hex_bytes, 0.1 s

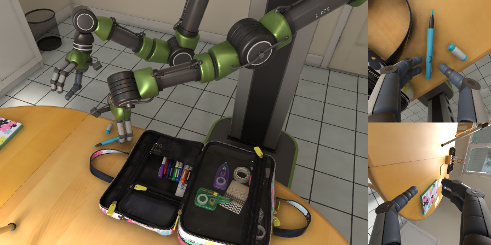R -385 603 716, -36 47 -81, -11 -88 -46, 47, tips 0 -33 146, 12 31 147, -12 32 147. L -198 697 620, -8 99 -7, -40 3 92, 33, tips 0 27 146, 12 -22 146, -12 -23 146. Camera 715, 0 72 69, 100 0 0

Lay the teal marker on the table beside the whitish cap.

800800800800800800A098008008008008008008008008008037F072B80380E801C168007EE7F8800800800800800800
